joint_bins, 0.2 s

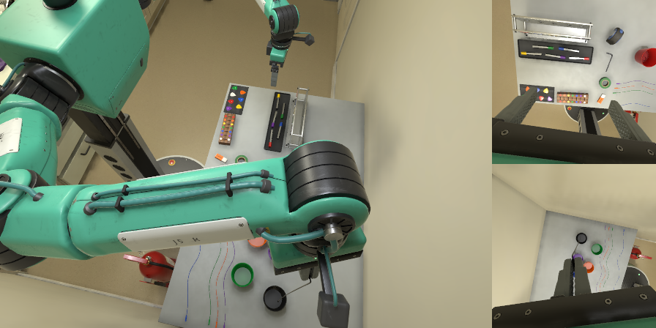R joints 122 39 -110 60 96 -98 -100, 733 -428 736, 17 -21 -96, -89 -46 -5, 4. L joints 76 54 -78 109 82 -93 54, 556 272 428, 0 0 -100, 0 -100 0, 110. Torso joints 918. Camera 656 -499 1182, -13 44 -89, 96 28 0

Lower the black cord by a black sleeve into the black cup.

128 128 128 128 128 128 128 0 128 128 128 128 128 128 128 255 128
